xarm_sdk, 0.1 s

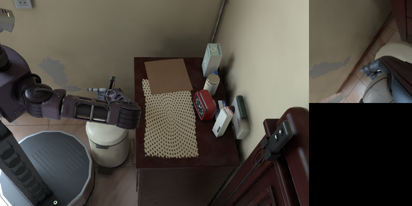R 366 -67 711, -39 89 -23, 58 4 -81, 81, tips 13 -10 103, 18 89 104, 3 90 105, -11 90 102, -24 88 86. Camera -150 -827 1954, 45 34 -83, 67 -74 6
arm.set_servo_cartesian([366.0, -67.3, 711.4, -106.1, -32.2, 32.2])
arm.set_gripper_position(850)
arm.move_thumb(12.6, -10.4, 103.3)
arm.move_index(17.7, 89.0, 104.3)
arm.move_middle(3.3, 89.6, 105.3)
arm.move_ring(-10.5, 89.9, 102.2)
arm.move_little(-23.7, 87.9, 85.8)

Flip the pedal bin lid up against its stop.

arm.set_servo_cartesian([332.8, -81.2, 660.0, -100.6, -26.2, 22.1])
